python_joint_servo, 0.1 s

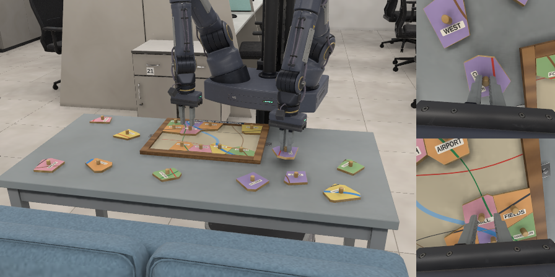R joints -12 40 -18 129 -38 14 36, 337 -205 830, 0 0 -100, -2 -100 0, 29. L joints -15 46 -21 112 -12 25 3, 426 201 833, 0 0 -100, -12 -99 0, 12. Torso joints 548. Base. Camera 1714 516 1450, -83 -38 -41, -41 91 -2
right.servo_j([-0.206, 0.702, -0.317, 2.257, -0.662, 0.243, 0.630])
right.gripper.move(0.029)
left.servo_j([-0.254, 0.803, -0.369, 1.947, -0.206, 0.429, 0.060])
left.gripper.move(0.012)
torso.move(0.548)
base.move(0.000, 0.000, 0.000)

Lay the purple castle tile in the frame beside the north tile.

right.servo_j([-0.071, 0.633, -0.254, 2.204, -0.643, 0.337, 0.521])
left.servo_j([-0.424, 0.813, -0.420, 1.952, -0.106, 0.466, 0.291])
left.gripper.move(0.009)
